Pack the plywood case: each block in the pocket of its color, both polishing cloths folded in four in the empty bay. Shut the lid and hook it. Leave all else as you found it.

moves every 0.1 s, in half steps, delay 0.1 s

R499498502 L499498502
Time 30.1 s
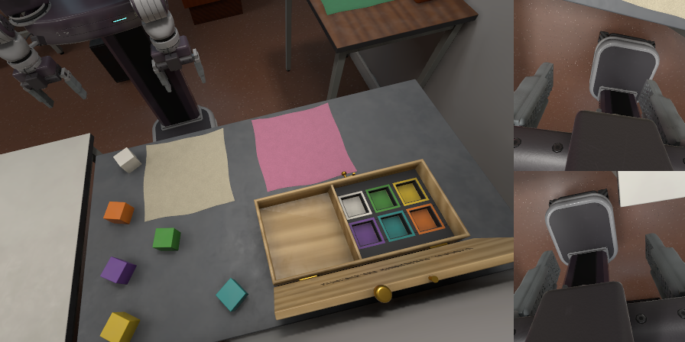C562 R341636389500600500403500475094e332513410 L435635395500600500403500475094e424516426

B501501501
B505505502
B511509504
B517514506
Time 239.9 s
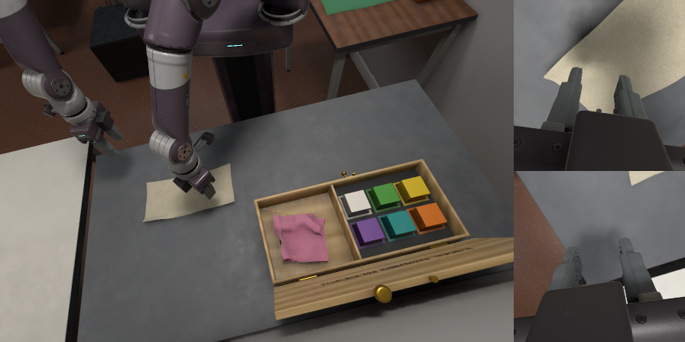C562 R383642354500600499499499400042e395521386 L447662320501600501418500557037e469550357

R467468587504510501500 L476500510499464502500
R472474568503508502500 L477500508500464500500
R483482546502504501500 L477500508500464500504
R493490524 L477500508499462502500
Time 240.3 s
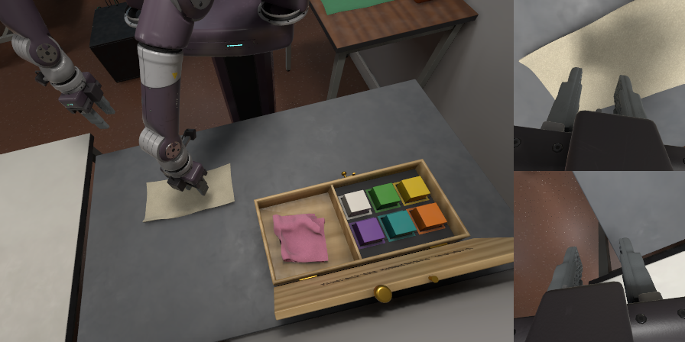C562 R377636370500600499493499400042e393515397 L441662321501600501405500531037e466552358

R499496509 L477500508499462502500
L477504508500464500500
L477508508500464500503
L477516508499466502500
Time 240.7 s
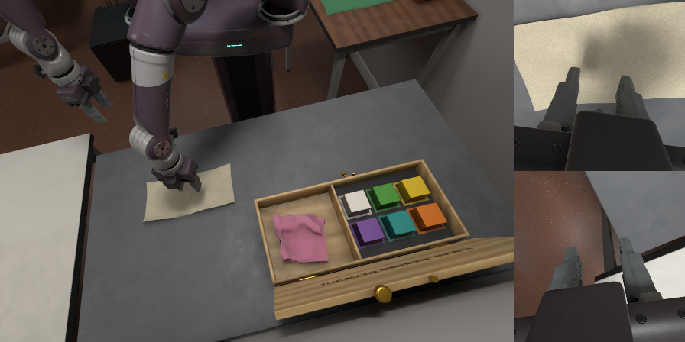C562 R376636372500600500493500400042e393515397 L436663323501600501400501502044e463554360

L479526510499468502500
L485534507499478502500
L495536504499490502500
R502498501 L501524503
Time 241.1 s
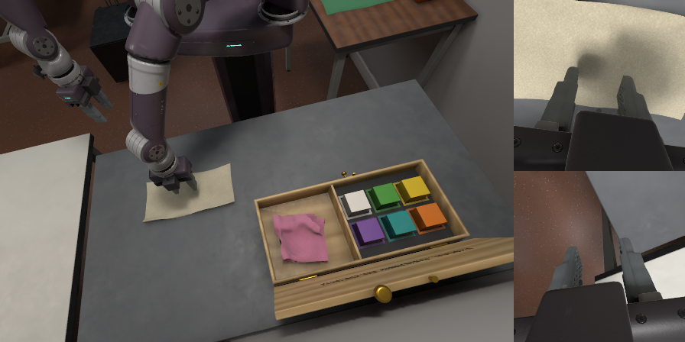C562 R376636372500600500493500400042e393515397 L431670324500600500402500482044e460561360

hold
hold
hold
hold
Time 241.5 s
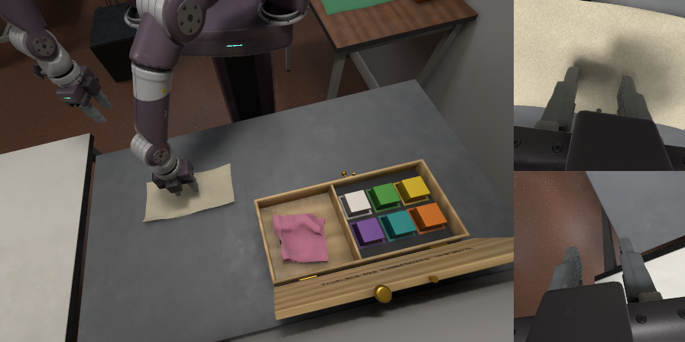C562 R376636372500600500493500400042e393515397 L431672324500600500402500482044e460561360

hold
L496500495500500500497
L487506486
L487514486
L495518494
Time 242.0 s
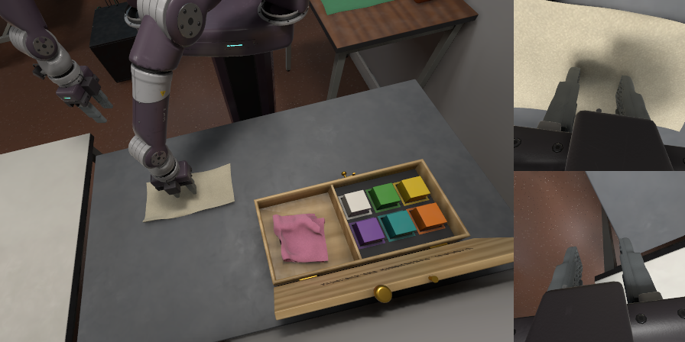C562 R376636372500600500493500400042e393515397 L429673322500600500402500482041e459565359

L500520500500498500500
L503522502
hold
L505518503
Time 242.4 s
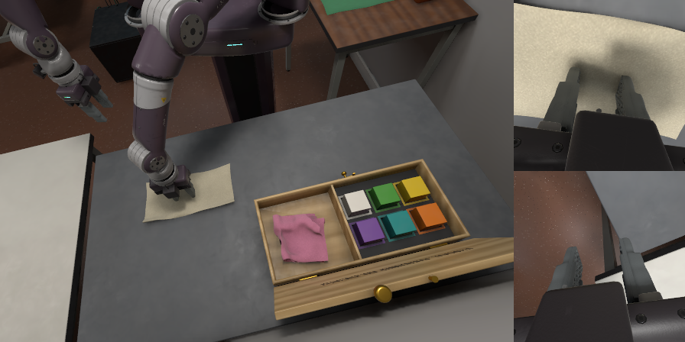C562 R376635372500600500493500400042e393515397 L429675322500600500402500481041e459568359

L507514505
hold
L505512506
hold
